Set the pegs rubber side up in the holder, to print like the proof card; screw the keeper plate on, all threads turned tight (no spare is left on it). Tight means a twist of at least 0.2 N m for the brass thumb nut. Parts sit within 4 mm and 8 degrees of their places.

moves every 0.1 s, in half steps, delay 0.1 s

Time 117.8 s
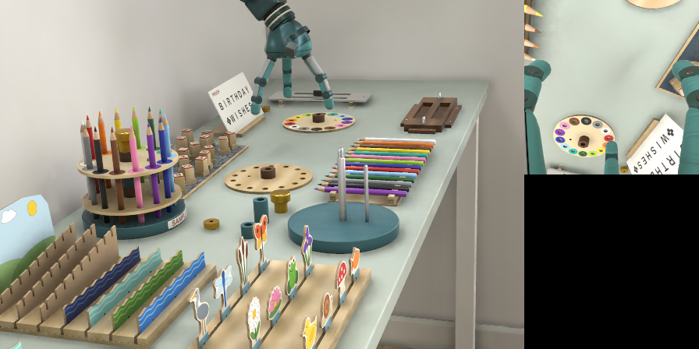C518 R508601684500600500411500546148t500416653i573542653m427542653e549518669

hold
R492500499505506504500t500506500i495497500m505497500
R477500497512516507500t500512500i490494500m510494500
R465498479516532509500i490494500m510494500
R456494456515550511500t500509500i491495500m509495500
R465492438509564510500t500506500i491495500m509495500
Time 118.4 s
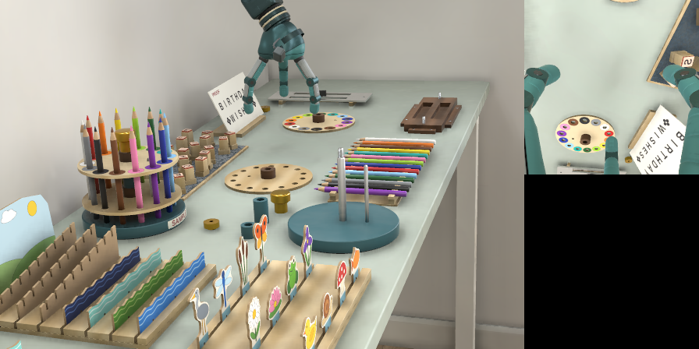C518 R503601682496600509420491559129t500427653i563536653m437536653e550521667

R479488431500576511500t500505500i491495500m509495500
R507486431496578509500t500505500i491495500m509495500
R533486436498576506500t500507500i491495500m509495500
R548486442498574504500t500508500i490495500m510495500
R544488451501578509500t500508500i490494500m510494500
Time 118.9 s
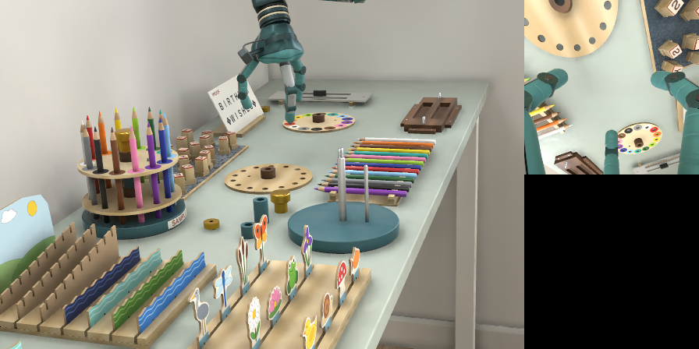C518 R503598664497599513474486596103t500437653i550529653m450529653e562536657

R538490460499582513500t500508500i490494500m510494500
R539490469499584513500t500508500i490494500m510494500
R542490478496582509500t500508500i490494500m510494500
R543492485492578508500t500508500i489494500m511494500
R541494489487570505500t500511500i489494500m511494500
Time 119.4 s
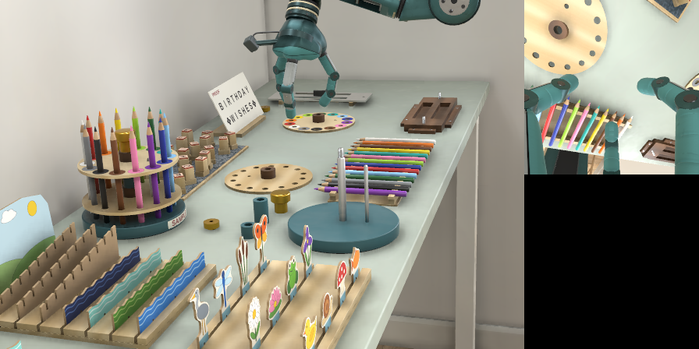C518 R514595656498599514545489588073t500449653i536521653m464521653e584550650

R539494490484558502500t500512500i489494500m511494500
R535494489485544500500t500512500i489493500m511493500
R530496484487532499500t500513500i495497500m505497500
R521498485489520500500t500513499i494497499m506497499
R510498491t500513499
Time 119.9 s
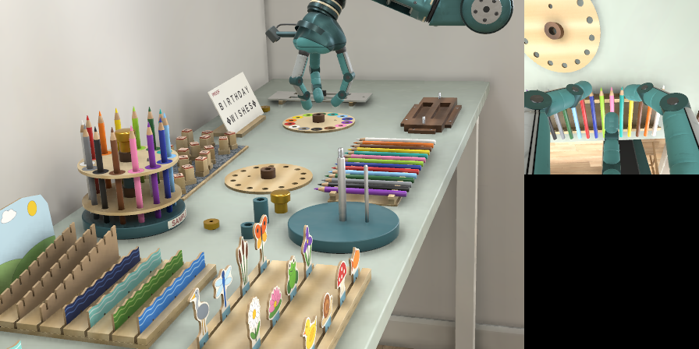C518 R523593652500600502579499562040t500467653i522513653m478513653e598554647

Rt500505498i490494496m510494496
Rt500501500i499499500m501499500
Rt500501500i499500500m501500500
Rt500511497i490494495m510494495 B502500501
Rt500502501i502501501m498501501 B510500504
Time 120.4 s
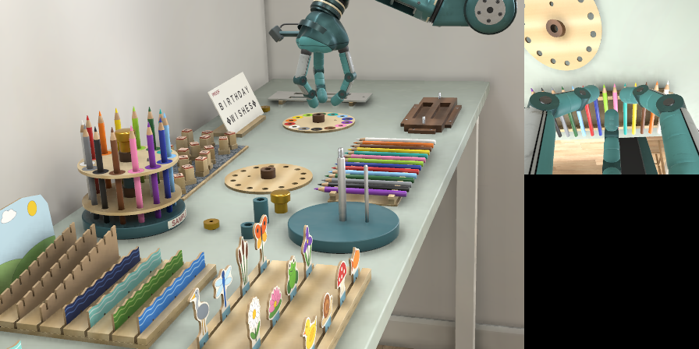C518 R524593651500600500580500561027t500475652i518510652m482510652e599555646

Rt500503499i496498498m504498498 B523500510
Rt500497502i507504503m493504503 B536501516
B548501521
R490506502 B557501523
B563501525
